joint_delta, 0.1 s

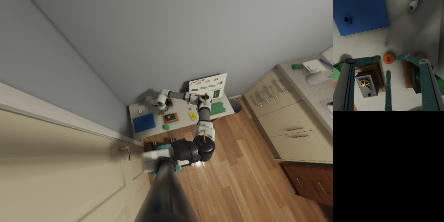R joints 64 29 -91 87 -114 75 -83, 477 -48 53, 2 1 -100, 81 -59 1, 55, tips 0 -34 199, 29 17 200, -29 16 199. Torso joints 492. Camera 33 -17 1211, 35 -6 -93, -19 -98 0

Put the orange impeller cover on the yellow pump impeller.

R499494501487508504497499t500500501i500500500m500500500
